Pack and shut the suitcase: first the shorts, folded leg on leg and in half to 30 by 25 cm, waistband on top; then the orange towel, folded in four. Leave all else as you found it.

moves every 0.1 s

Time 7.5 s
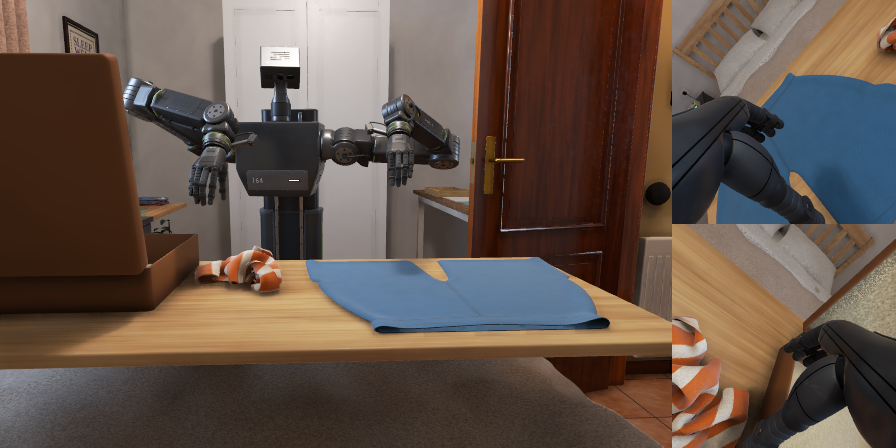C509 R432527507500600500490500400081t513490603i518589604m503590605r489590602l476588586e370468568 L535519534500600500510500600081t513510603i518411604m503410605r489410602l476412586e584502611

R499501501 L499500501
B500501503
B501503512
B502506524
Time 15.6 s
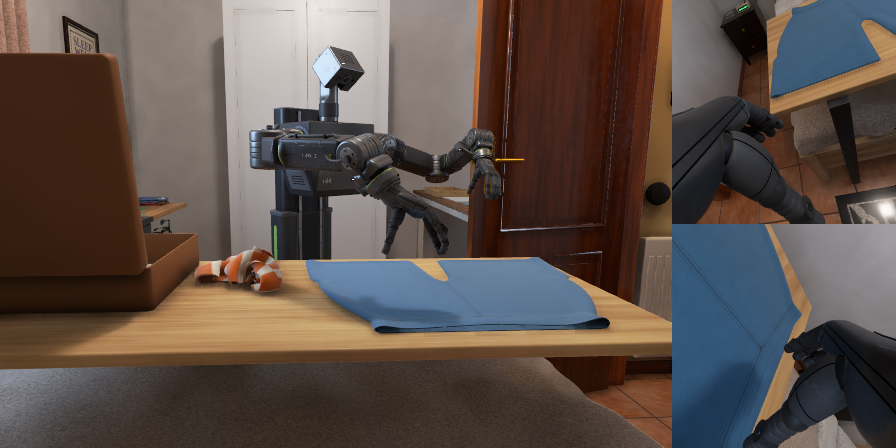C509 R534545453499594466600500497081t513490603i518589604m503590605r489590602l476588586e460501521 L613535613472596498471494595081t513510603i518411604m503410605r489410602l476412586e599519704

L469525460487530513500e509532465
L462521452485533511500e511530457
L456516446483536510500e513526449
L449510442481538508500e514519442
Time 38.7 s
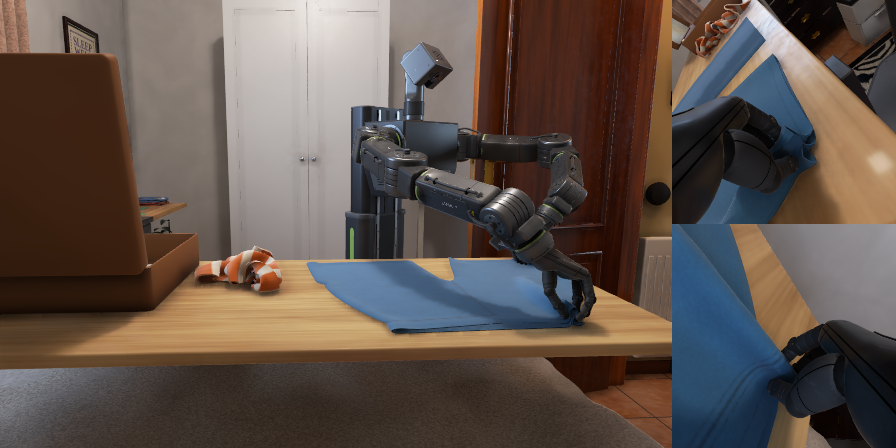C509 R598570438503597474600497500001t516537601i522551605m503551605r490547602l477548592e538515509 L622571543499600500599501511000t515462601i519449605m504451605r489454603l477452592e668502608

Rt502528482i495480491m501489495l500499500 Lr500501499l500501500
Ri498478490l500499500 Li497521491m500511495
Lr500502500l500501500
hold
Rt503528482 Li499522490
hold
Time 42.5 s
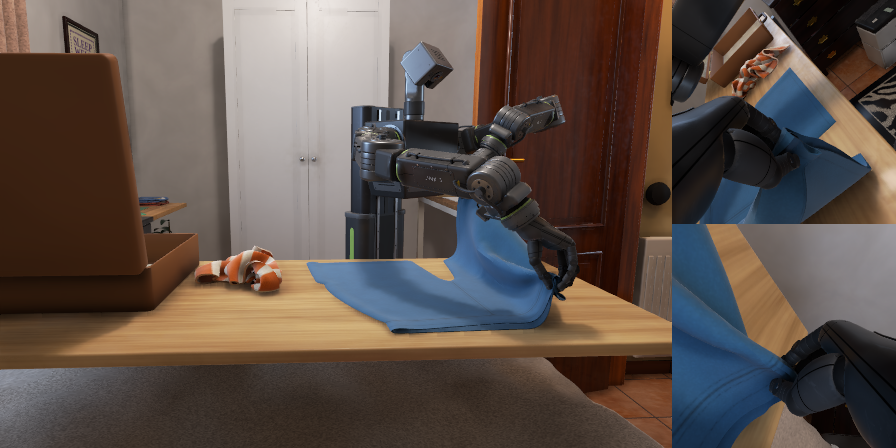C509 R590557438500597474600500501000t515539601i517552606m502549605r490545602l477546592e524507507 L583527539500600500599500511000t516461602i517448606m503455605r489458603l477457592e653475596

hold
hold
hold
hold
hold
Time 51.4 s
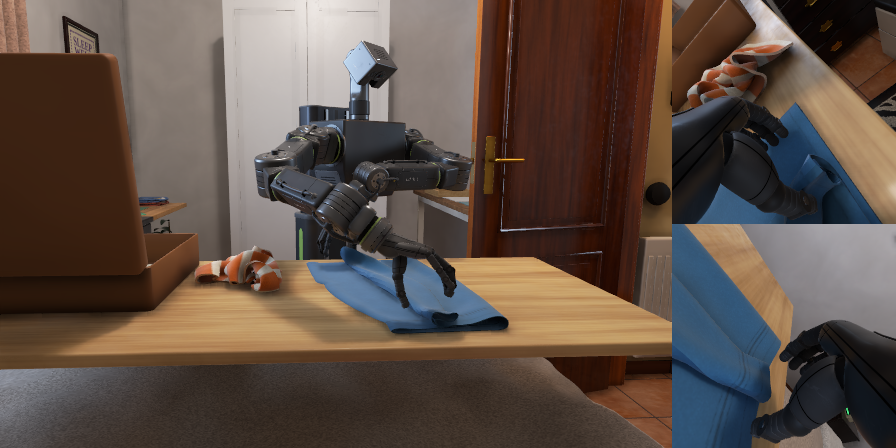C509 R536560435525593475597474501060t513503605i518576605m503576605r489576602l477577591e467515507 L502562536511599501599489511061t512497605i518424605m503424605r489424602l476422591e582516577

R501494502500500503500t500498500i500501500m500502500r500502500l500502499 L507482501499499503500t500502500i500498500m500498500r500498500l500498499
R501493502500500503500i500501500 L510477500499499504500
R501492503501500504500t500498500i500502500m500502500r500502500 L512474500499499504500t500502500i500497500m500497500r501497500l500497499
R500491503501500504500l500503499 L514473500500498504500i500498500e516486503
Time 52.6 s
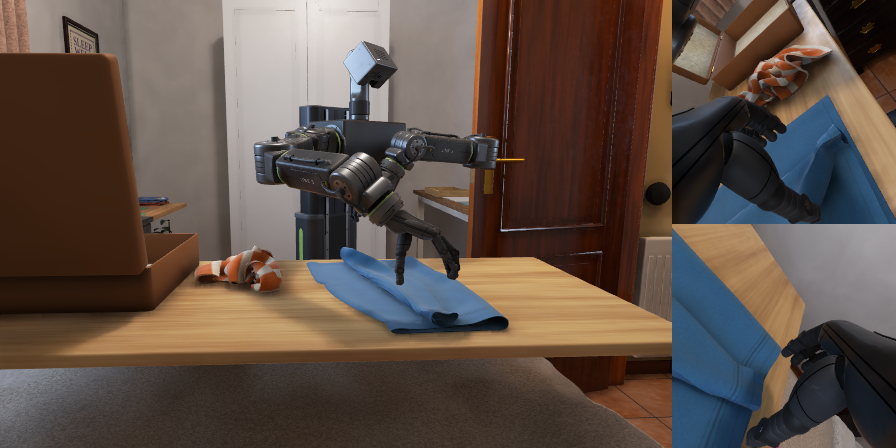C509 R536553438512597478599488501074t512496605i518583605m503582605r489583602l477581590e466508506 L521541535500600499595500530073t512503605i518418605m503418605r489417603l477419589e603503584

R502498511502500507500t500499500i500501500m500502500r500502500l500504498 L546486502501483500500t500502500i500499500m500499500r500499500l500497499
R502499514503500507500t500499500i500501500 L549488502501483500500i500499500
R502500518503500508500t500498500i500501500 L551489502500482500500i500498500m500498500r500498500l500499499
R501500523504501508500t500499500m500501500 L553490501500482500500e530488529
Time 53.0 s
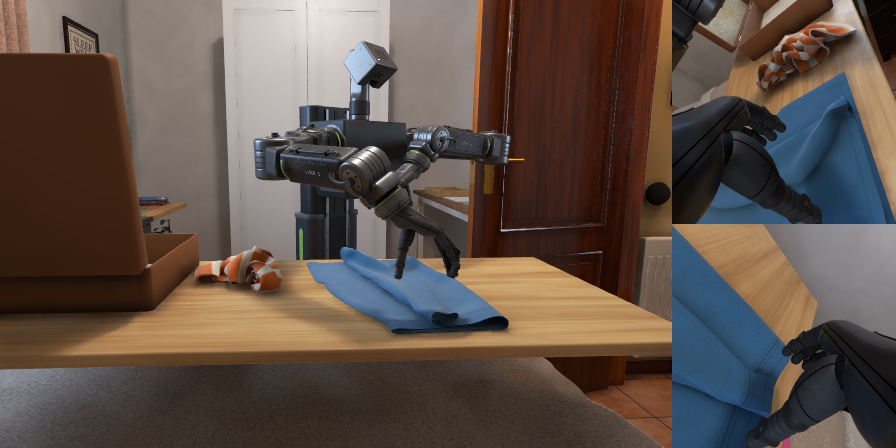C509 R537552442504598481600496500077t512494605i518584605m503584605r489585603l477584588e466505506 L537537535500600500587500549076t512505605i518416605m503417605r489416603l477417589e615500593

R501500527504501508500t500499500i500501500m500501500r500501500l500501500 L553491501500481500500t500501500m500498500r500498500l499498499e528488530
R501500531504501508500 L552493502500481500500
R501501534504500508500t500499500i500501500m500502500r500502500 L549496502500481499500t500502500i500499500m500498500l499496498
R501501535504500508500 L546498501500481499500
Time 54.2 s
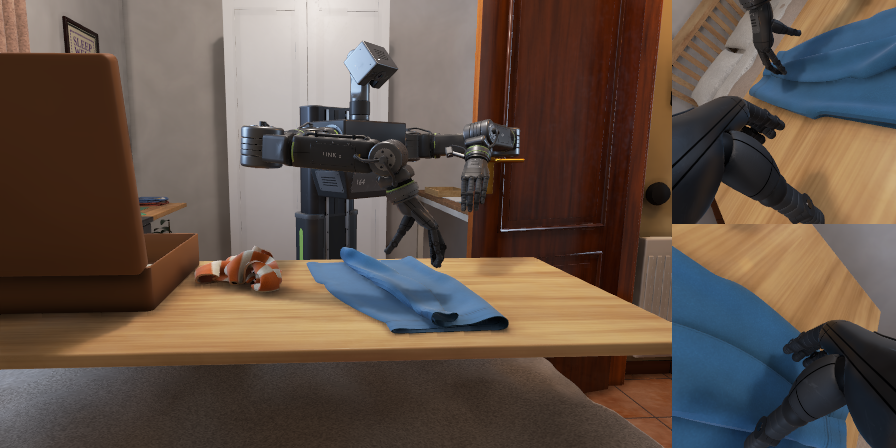C509 R537553476476597494597524499081t512490603i518587605m503588606r489589603l477585587e458500507 L582534534500600500537500593081t513508604i518413605m503413605r489412602l477414587e632495618

R501502525504500507500t500499500m500501500r500501500 L534501500500482500500t500501500m500499500
R501502521504501507500i500501500 L532501500499482500500
R501502517504501506500 L531502500500483500500i500499500r500499500l500499500
R500503514 L529502500500483499500
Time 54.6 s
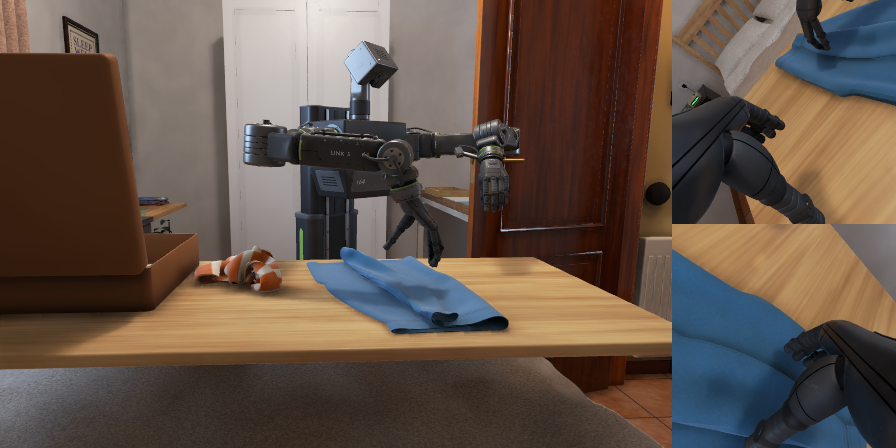C509 R537553484467594499594533500081t512490603i518589604m503589606r489590602l477588586e460499507 L594534534499600500515500599081t513509604i518413605m503412605r489411602l477414587e634495622

R500505512 L527503500500484499500m500499500
R499508511 L525502499500484499500
R499511510 L523502499500485500500t500501500l500498499
R499513508 L522502500500485500500
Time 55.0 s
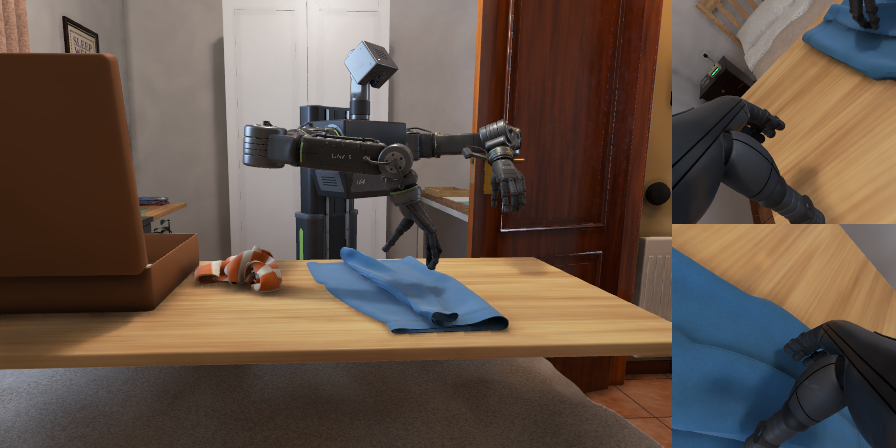C509 R537555487466594500594534500081t512489603i518589604m503589606r489590602l477588586e460499507 L602534533500600500498500600081t513509604i518413605m503412605r489411602l477414587e635495624

R500514508 L520503500499486500500i500498500r500499500
R500514507 L519503500499487499500
R500514506 L517503500500488499500m500499500
R499513504 L515503500500489500500
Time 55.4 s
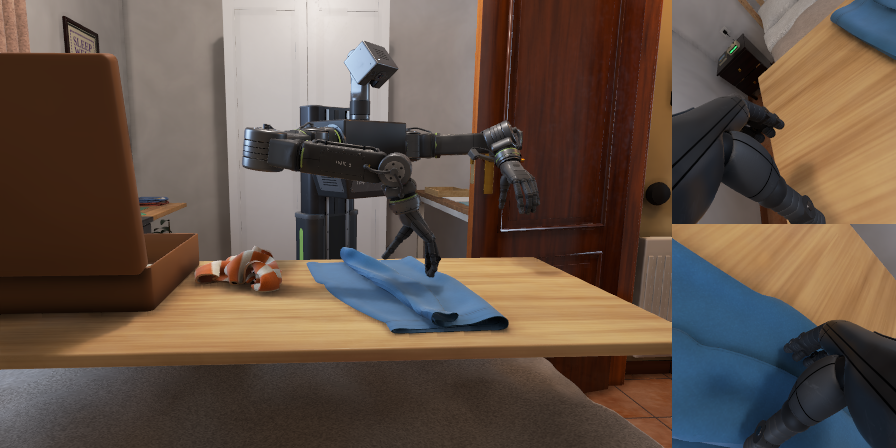C509 R537560489466594500594534500081t512489603i518589604m503589606r489590602l477588586e460501507 L609535533500600500481500598081t513510603i518412604m503411606r489410602l477413586e635495625

R500512503 L513503500500490500500
R500511503 L512503500500491500500
R500509503 L509502500500493499500
hold
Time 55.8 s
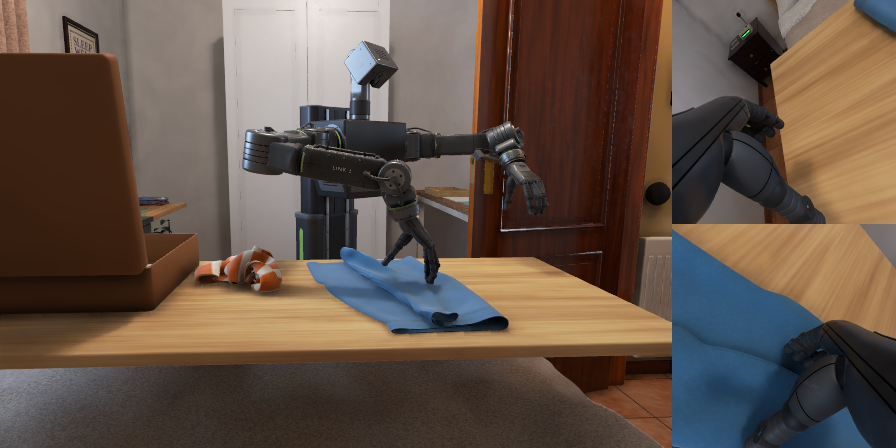C509 R537564490466594500594534500081t512489603i518589604m503589606r489590602l477588586e460502507 L613536532500600500471500596081t513510603i518411604m503411606r489410602l477412586e635495625

hold
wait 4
R500501500
hold
hold
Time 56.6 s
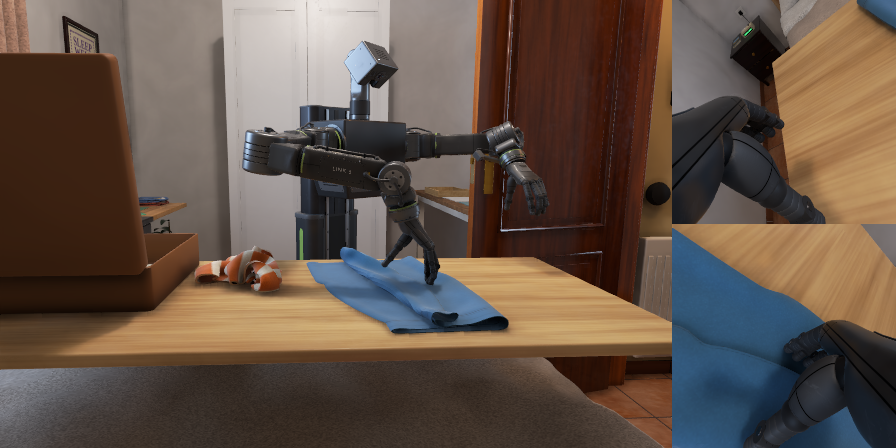C509 R537564490466594500594534500081t512489603i518589604m503589606r489590602l477588586e460503507 L614536532501600500470500595081t513510603i518411604m503411606r489410602l477412586e635495625

hold
R495502501
R490503500
R485503500
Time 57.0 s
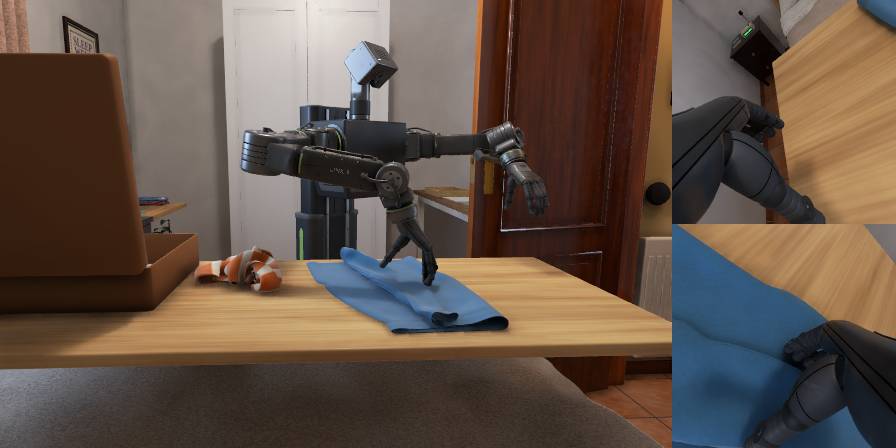C509 R535565489466594500594534500081t512489603i518589604m503589606r489590602l477588586e459503507 L614536532500600500470500595081t513510603i518411604m503411606r489410602l477412586e635495625

R483502500
R483501500
R484501500
R484501500
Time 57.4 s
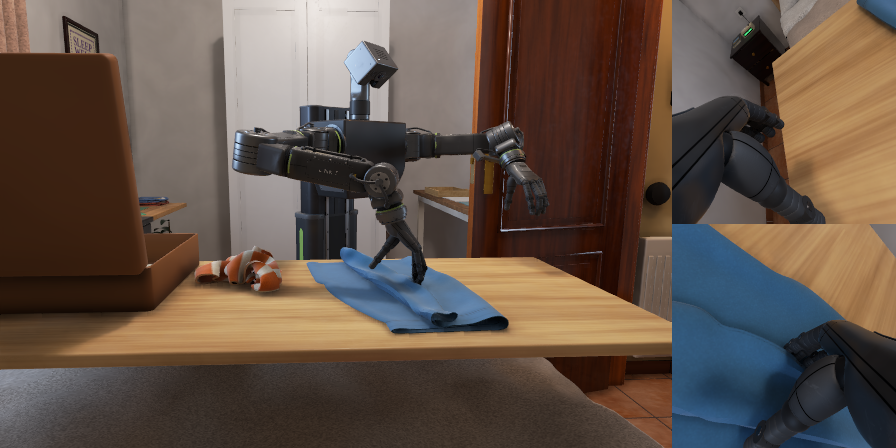C509 R530565489466594500594534500081t512489603i518589604m503589606r489590602l477588586e454503509 L614536532500600500470500595081t513510603i518411604m503411606r489410602l477412586e635495625

R484501500
R484501500
R484500500
R484500500
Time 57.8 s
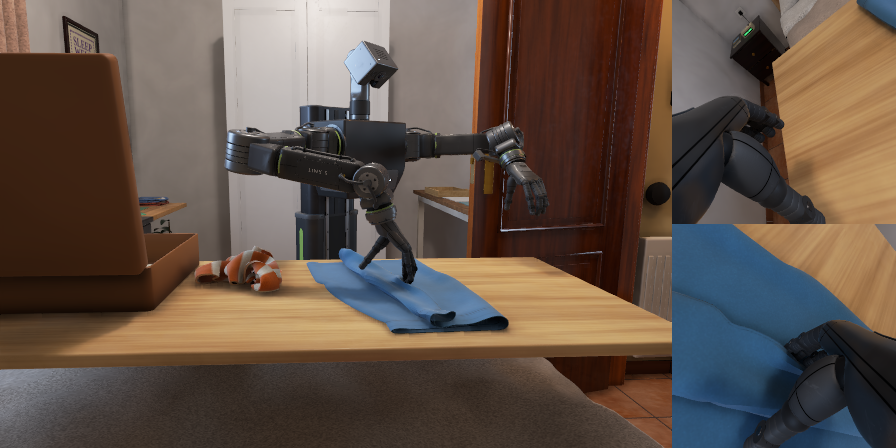C509 R524565489466594500594534500081t512489603i518589604m503589606r489590602l477588586e449502511 L614536532500600500470500595081t513510603i518411604m503411606r489410602l477412586e635495625

R483500500
R483501500
R483501500
R484501500
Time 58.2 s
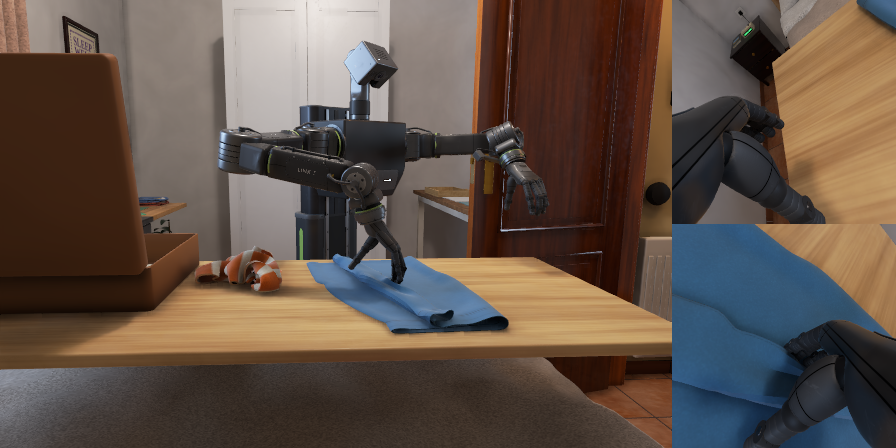C509 R519565489466594500594534500081t512489603i518589604m503589606r489590602l477588586e445502513 L614536532500600500470500595081t513510603i518411604m503411606r489410602l477412586e635495625

R485500499
R489500500
hold
hold
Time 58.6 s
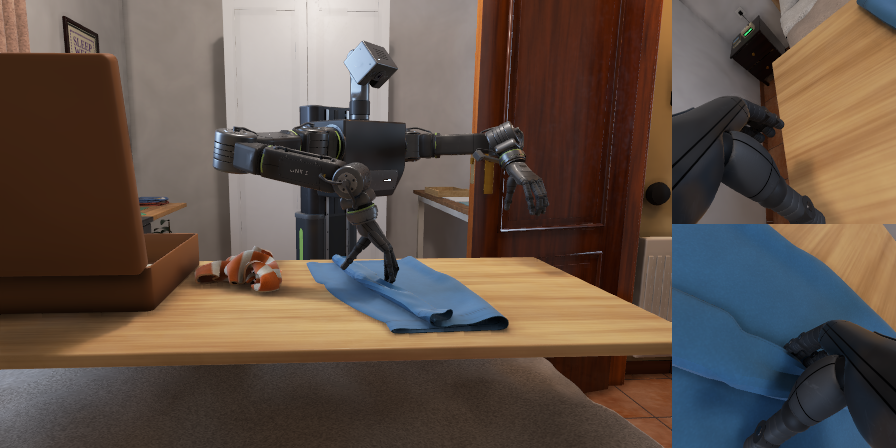C509 R515565488466594500594534500081t512489603i518589604m503589606r489590602l477588586e442502515 L613536532501600500470500595081t513510603i518411604m503411606r489410602l477412586e635495625

hold
R495501500
R489501499
R484500499
R483500499
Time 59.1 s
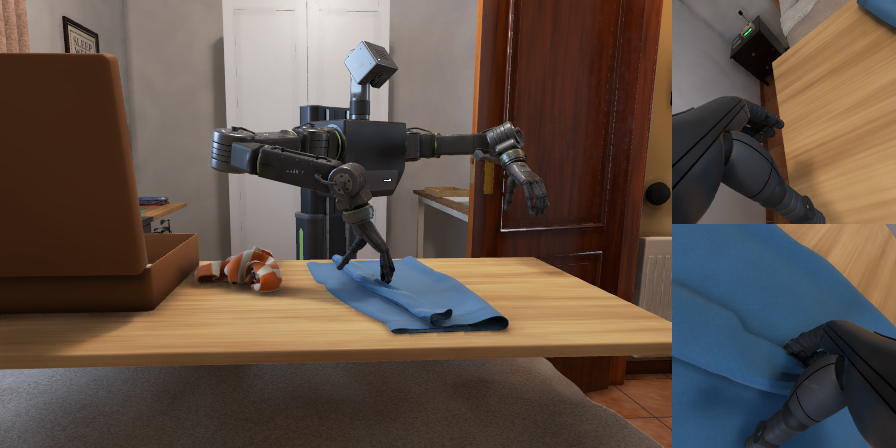C509 R513565488466594500594534500081t512489603i518589604m503589606r489590602l477588586e440502516 L614536532500600500470500595081t513510603i518411604m503411606r489410602l477412586e635495625

R483500499
R484500499
R484500500
R484500500
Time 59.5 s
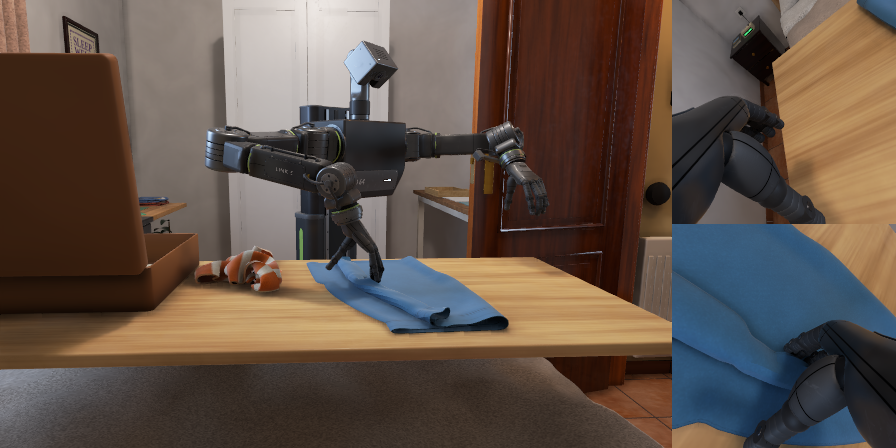C509 R507565487466594500594534500081t512489603i518589604m503589606r489590602l477588586e436501519 L614536532500600500470500595081t513510603i518411604m503411606r489410602l477412586e635495625

R483501500
R483501499
R483501499
R483500499
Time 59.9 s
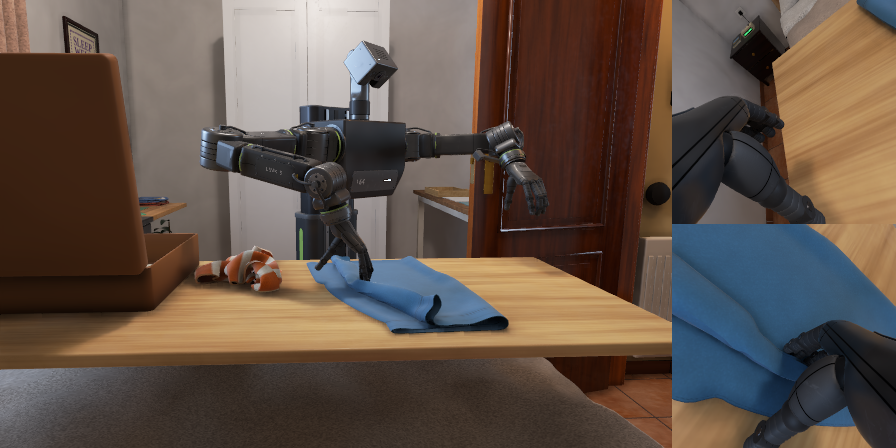C509 R501565487466594500594534500081t512489603i518589604m503589606r489590602l477588586e432501522 L613536532501600500470500595081t513510603i518411604m503411606r489410602l477412586e635495625

R484500499
R484500500
R489501500
hold
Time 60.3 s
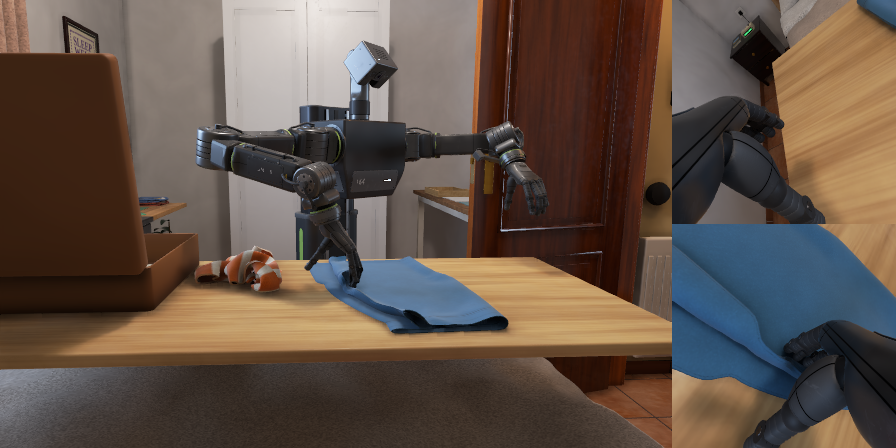C509 R496565486467594500594533500081t512489603i518589604m503589606r489590602l477588586e429500524 L613536532501600500470500595081t513510603i518411604m503411606r489410602l477412586e635495625

hold
hold
hold
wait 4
R498500504t500502501i500499501r500496500l500497502
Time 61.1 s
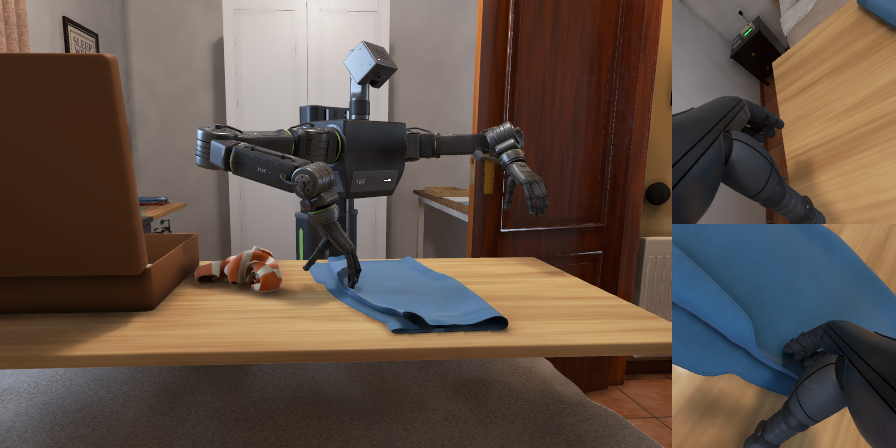C509 R495565486466594500594534500081t512490603i518589604m503589606r489590602l477588586e429500524 L613536532501600500470500595081t513510603i518411604m503411606r489410602l477412586e635495625

R496501508t500509502i499495501m500497500r500494500l500496502
R494501512t500503501i500499501m500499500r500497500l500498501
R493501514t500514503i500492502m500494500r500494500l500496502
R492501515t500499500i500499500m500498500r500499500l500501499
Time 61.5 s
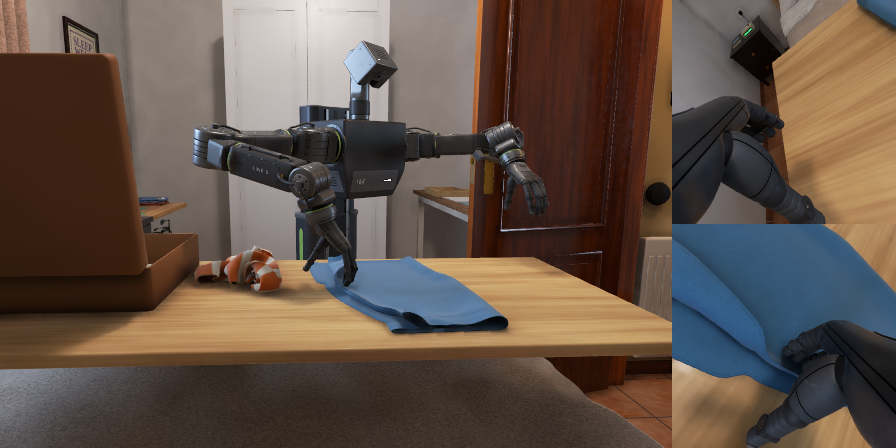C509 R494565489466594500594534500077t512496605i518585605m503587606r489584603l477584588e427500526 L613536532501600500470500595081t513510603i518411604m503411606r489410602l477412586e635495625

R492502516t500502501i500498501m500501500r500497500l500498501
R491502518t501513501i500493501m500498500l500498501
R491502520t500500499i500497500m500496500l500500501
R491501521500498500500i500499499
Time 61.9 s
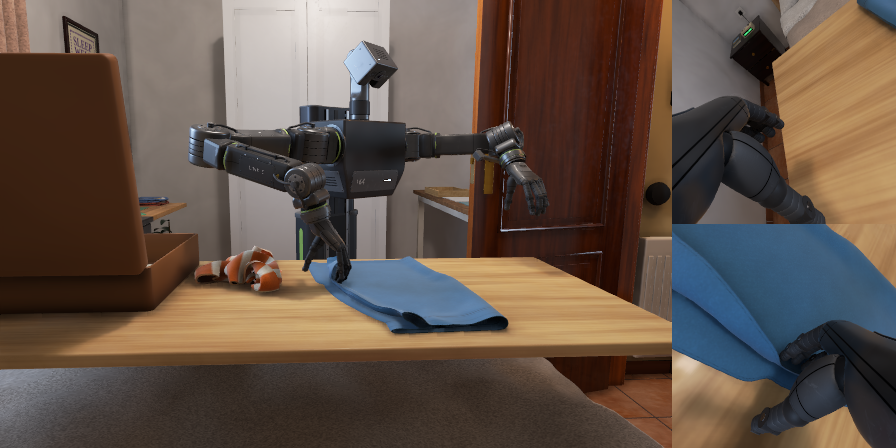C509 R491566495466594500594534500063t513506607i518578607m503584605r489582603l477582589e423499530 L613536532500600500470500595081t513510603i518411604m503411606r489410602l477412586e635495625

R491501522500497500500t500493499i500504499m500499500r500497500l500497501e488499513
R491501523500496499500t501512500i500495500m500496500r500496500l500496502e488501515 Le501497500
R491501524500496499500t500501500i500499500m500499500r500499500l500499500
R491501525501496499500t500512500i500494500m500497500r500498500l499500500
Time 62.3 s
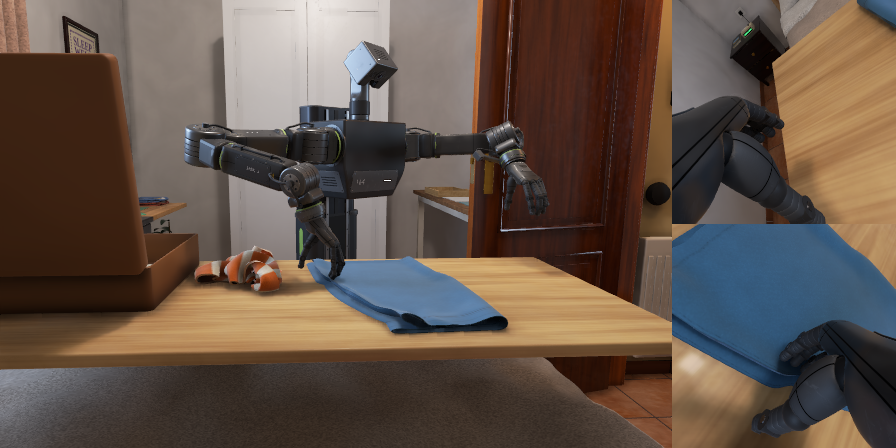C509 R488566503467594498594533504061t513505606i518577606m503581605r489579603l477578591e419499536 L613536532501600500470500595081t513510603i518411604m503411606r489410602l477412586e635495625

R492501526501496499500t500492499i500504499m500500499r500502500l500504498
R492501526501496499500m500500499
R492501526500495499500m500501500
R492501525500495499500
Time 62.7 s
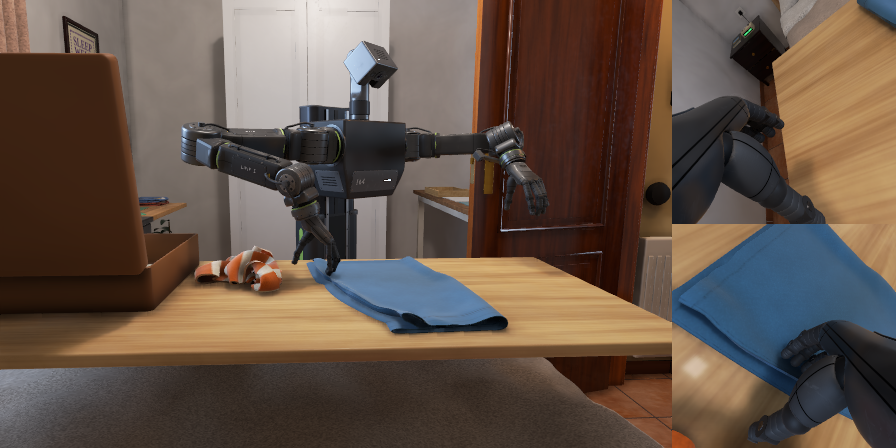C509 R485566511469595496594532510069t513499605i518581605m503581605r489580603l478579590e415498541 L613536532500600500470500595081t513510603i518411604m503411606r489410602l477412586e635495625

R492501525501495499500l499503499
R492501524503495499500
R492501524504495499500
R493501523504494499500
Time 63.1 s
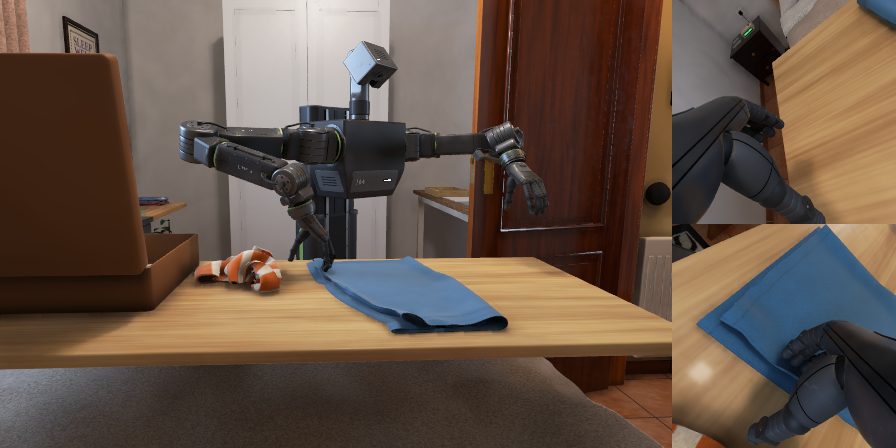C509 R482566519470595497594530516070t513499605i518581605m503581605r489580603l477581589e412496547 L613536532501600500470500595081t513510603i518411604m503411606r489410602l477412586e635495625

R494501522504495499500
R494501520504495499500e493501513
R494501519504495499500
R495500518504495499500
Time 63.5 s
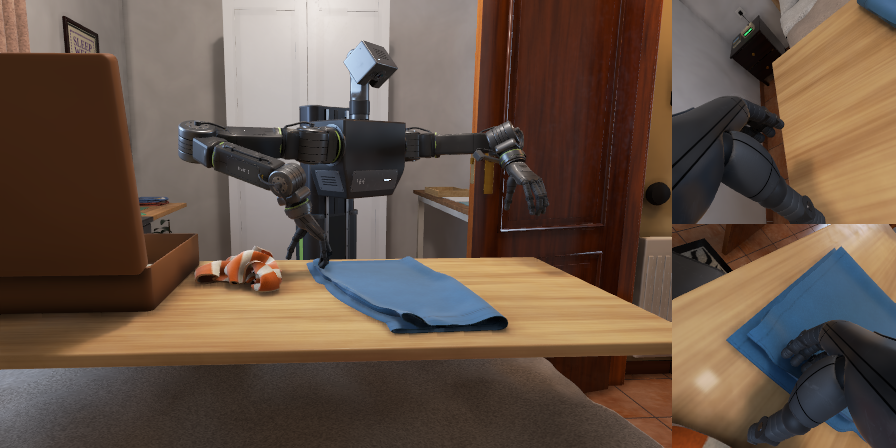C509 R480566526472596500593528523070t513498605i518581605m503581605r489580603l477582589e410496551 L613536532500600500470500595081t513510603i518411604m503411606r489410602l477412586e635495625

R495501517504496499500
R496501515503496499500
R497501513503497499500
hold
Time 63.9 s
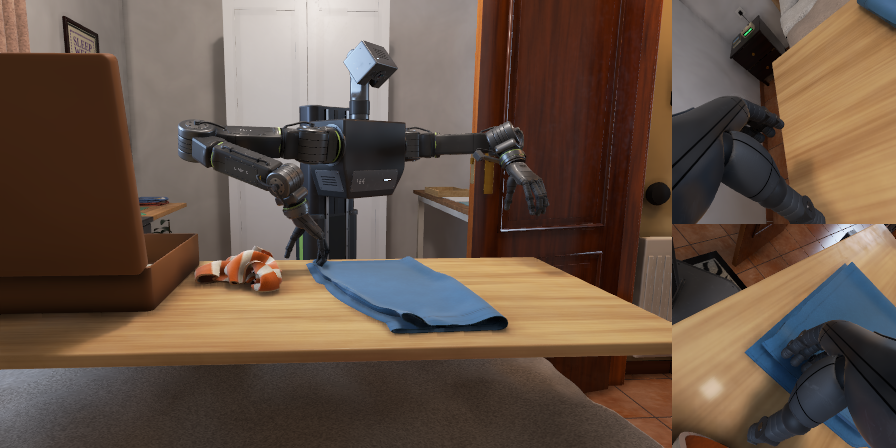C509 R479566531473596502592526528070t513498605i518581605m503581605r489580603l477582589e409495554 L613536532501600500470500595081t513510603i518411604m503411606r489410602l477412586e635495625

hold
R500501502
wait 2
R500499501 L500499502
R500495501e500494501 L500495502e500491500
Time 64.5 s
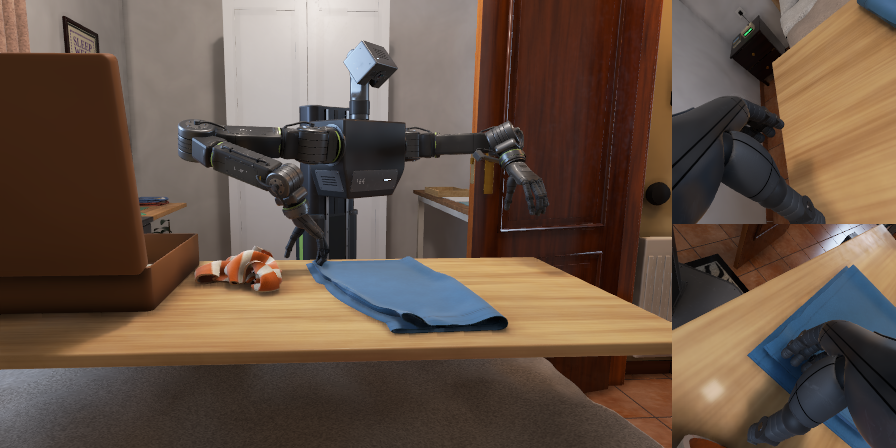C509 R479566531473596502592525529070t513498605i518581605m503581605r489580603l477582589e409495554 L613536532501600500470500595081t513510603i518411604m503411606r489410602l477412586e635495625

R500488501e500487501 L500488501e500484500
R500480501e500480501 L500479501e500477500
R500472501e499476502 L500472501e500472500
R500469501e499473502 L500469501e500469500
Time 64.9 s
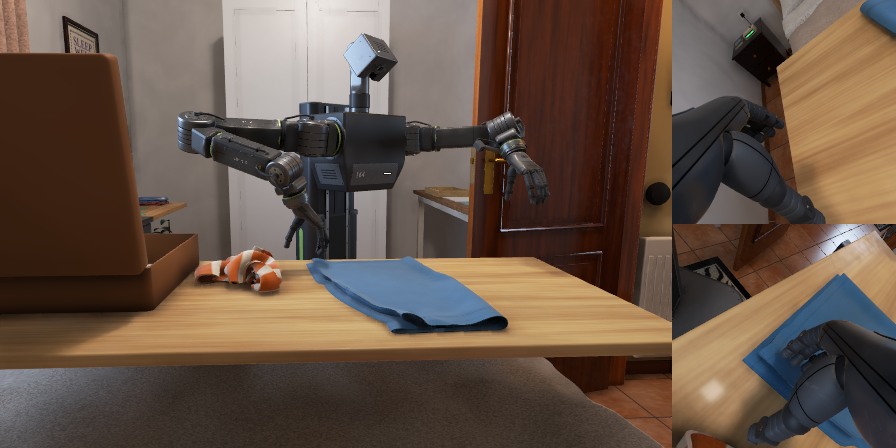C509 R479558531473596502592525529070t513498605i518581605m503581605r489580603l477582589e409490555 L613528532500600500470500595081t513510603i518411604m503411606r489410602l477412586e635489625

R500469501e499472502 L500470502e500468500
R500471501e500471501 L500470501e500469500
R500474501e500473501 L500474501e500472500
R500478502e500477500 L500478501e500475500
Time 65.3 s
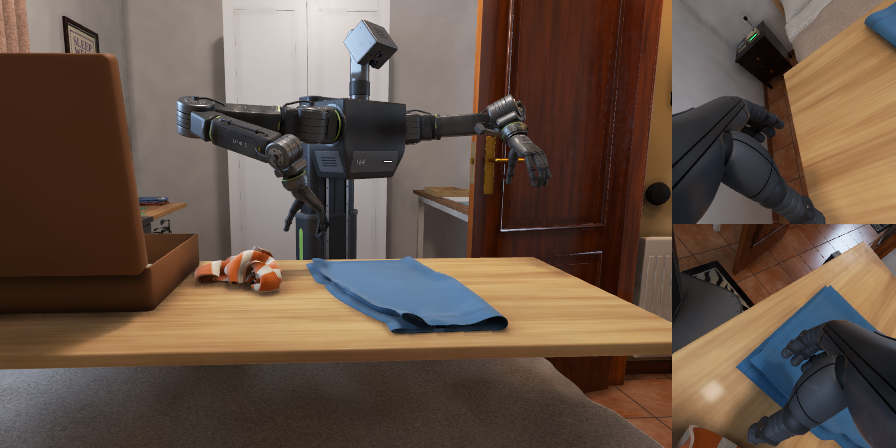C509 R479548531473596502592525529070t513498605i518581605m503581605r489580603l477582589e409480555 L613518532500600500470500595081t513510603i518411604m503411606r489410602l477412586e635479625

R500477502e500476501 L500477502e500474500
R500476501e500475501 L500475502e501472500
R500474501e500472500 L500473502e500471500
R500474501e500472500 L500474501e500470500
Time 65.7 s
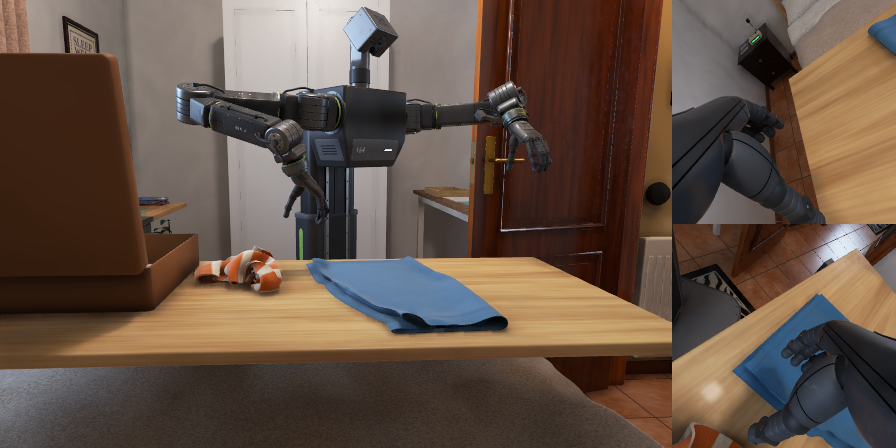C509 R479541531473596502592525529070t513498605i518581605m503581605r489580603l477582589e409472555 L614511532501600500470500595081t513510603i518411604m503411606r489410602l477412586e635471625

R500473501e500472500 L500473501e500470500
R500473501e500472500 L500472501e500469500
R500475501e500471499 L500475501e500471500
R500481502e501474498 L500481502e500475500
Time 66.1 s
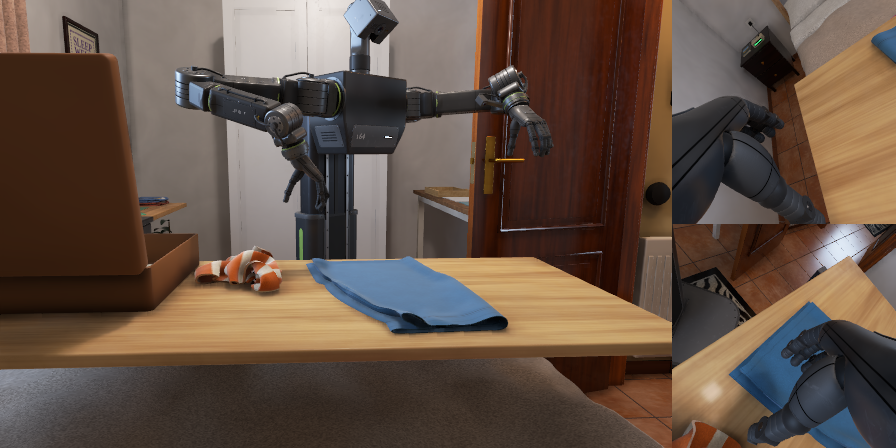C509 R479531531473596503592525529070t513498605i518581605m503581605r489580603l477582589e409462555 L614500532501600500470500595081t513510603i518411604m503411606r489410602l477412586e635461625

R500489502e501483498 L500489502e500483501
hold
L500500501
hold
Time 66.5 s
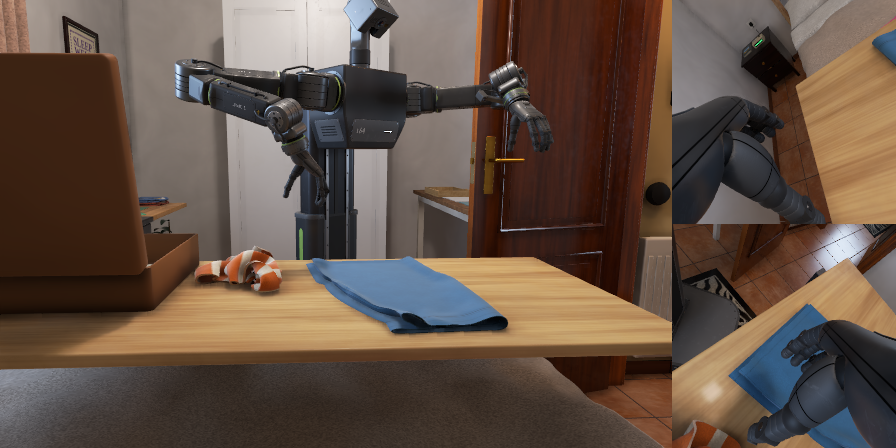C509 R479529531473596503592526529070t513498605i518581605m503581605r489580603l477582589e409458554 L614499532501600500470500595081t513510603i518411604m503411606r489410602l477412586e635457625

L500500501
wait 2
B500500499
B500501494
B501502484
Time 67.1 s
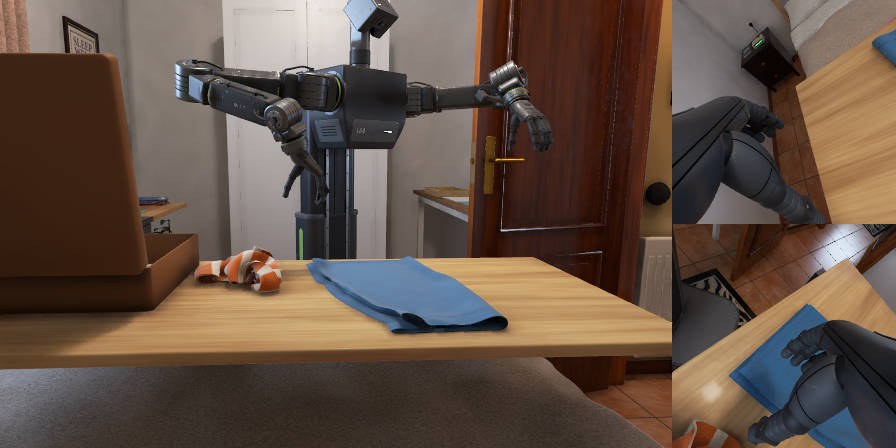C509 R478529531473596503593525528070t513498605i518581605m503581605r489580603l477582589e409458555 L613498531501600500471500596081t513510603i518411604m503411606r489410602l477412586e635457624

B501502473
B502503463
B502504454
B502505445
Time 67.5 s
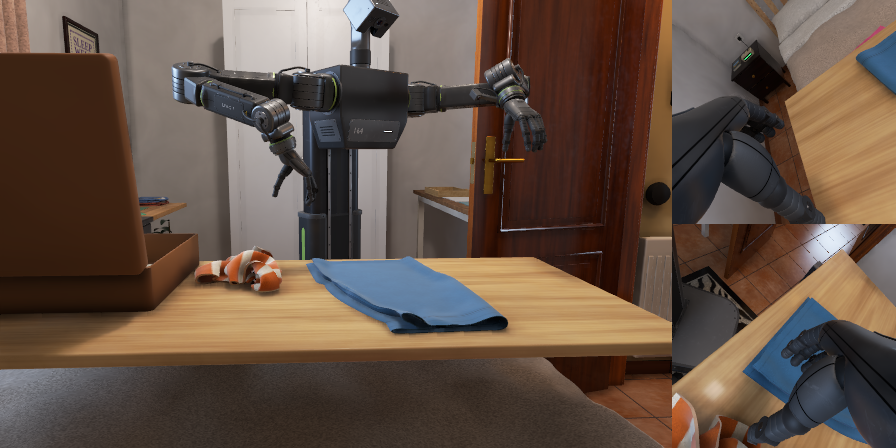C509 R472529534473596505594525521070t513498605i518581605m503581605r489580603l477582589e403458566 L606498524501600500478500598081t513510603i518411604m503411606r489410602l477412586e635457612

B502506437
B503507430
B504507424
B504507420
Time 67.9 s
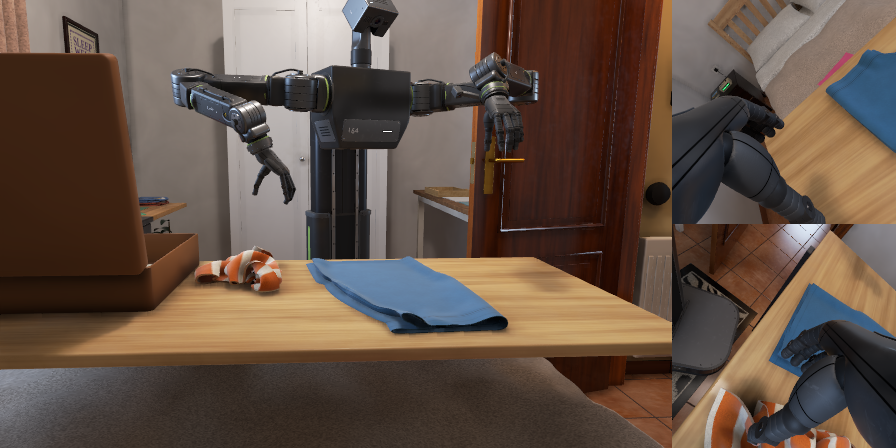C509 R456528546475596510597525500070t513498605i518581605m503581605r489580603l477582589e396458588 L585498507501600500500500600081t513510603i518411604m503411606r489410602l477412586e633457589

B504508417
B503508415
B504508414
B504508415
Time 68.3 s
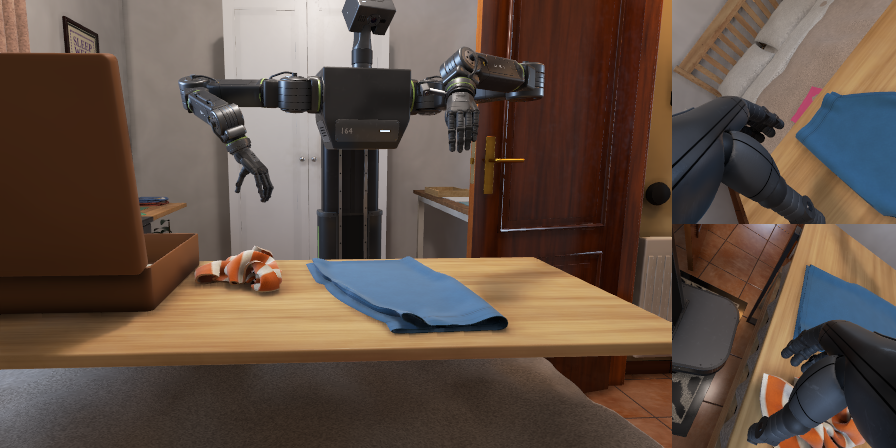C509 R441529562478596516594525477070t513498605i518581605m503581605r489580603l477582589e393458618 L557498493500600500524500597081t513510603i518411604m503411606r489410602l477412586e623457562

B504508418
B503507421
B503506426
B503506431
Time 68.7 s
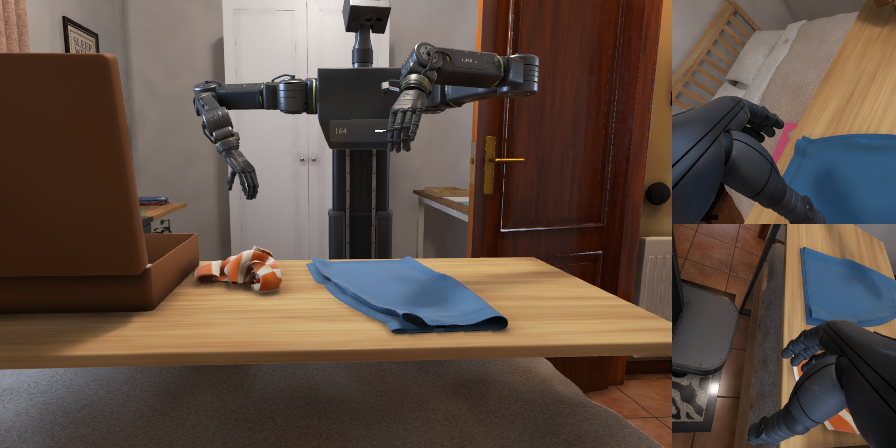C509 R431529579482596521586525456070t513498605i518581605m503581605r489580603l477582589e397458645 L529498486500600500545500589081t513510603i518411604m503411606r489410602l477412586e609457538

B503506439
B502505447
L502501501500500501500 B502504456
B501503465
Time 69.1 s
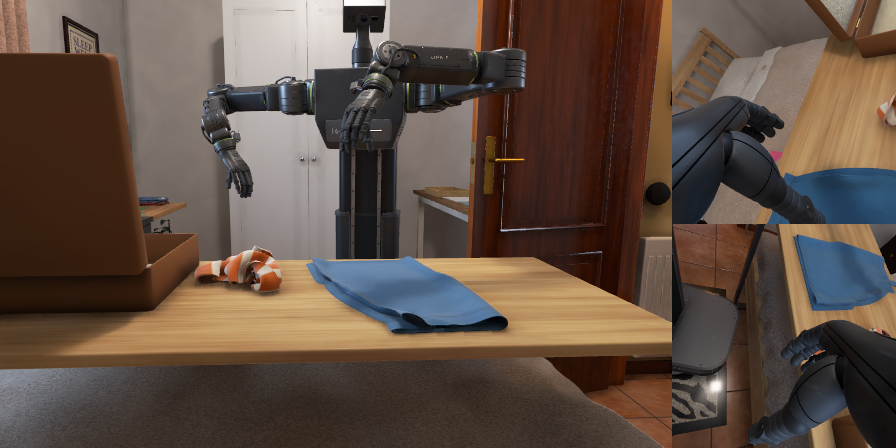C509 R427529593486596523578525443070t513498605i518581605m503581605r489580603l477582589e403458663 L508498486500600500558500581081t513510603i518411604m503411606r489410602l477412586e596457525

B501502475
B501501486
hold
hold
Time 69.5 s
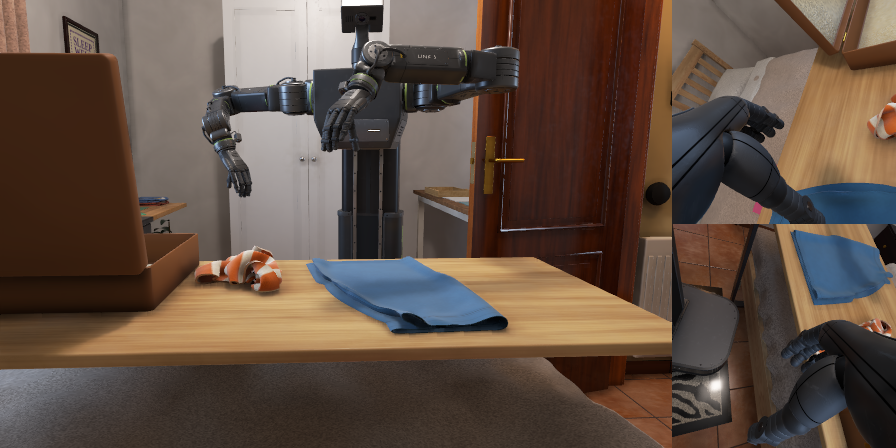C509 R426529597487596524576525440070t513498605i518581605m503581605r489580603l477582589e406458668 L502498486500600500562500578081t513510603i518411604m503411606r489410602l477412586e591457521

hold
hold
L501500501
hold
hold
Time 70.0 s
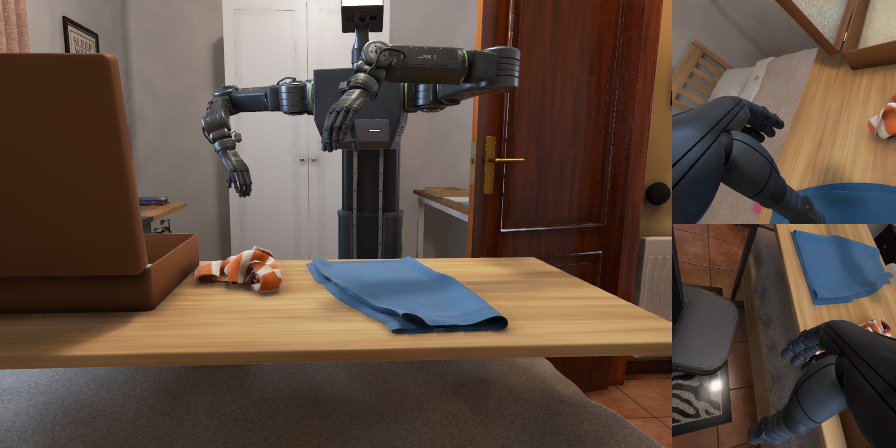C509 R426529597487596524576525440070t513498605i518581605m503581605r489580603l477582589e406458668 L502498486500600500562500578081t513510603i518411604m503411606r489410602l477412586e591457521

R506501492499501500500t500499500r500501500 L507502501500499500500
R511501483498502499500t500498500i500501500m500501500r500502500l500501500 L513504502500498500500
R517501474497503499500 L519506503500497500500
R519500470497504499500i500501500m500502500r500502500l500501499 L521507502500496500500
